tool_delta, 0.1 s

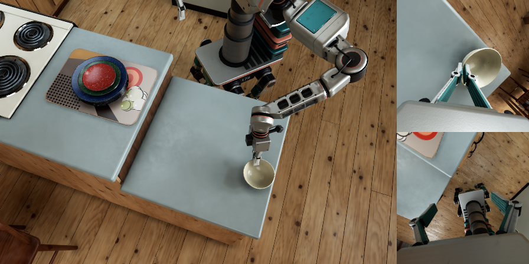R -103 923 1005, 0 100 0, -44 0 90, 144. L 243 1229 437, 4 95 -30, 14 -30 -94, 3. Camera 1288, 0 91 42, 100 0 0

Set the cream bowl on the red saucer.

R500500500500500500501 L500508476499500500497
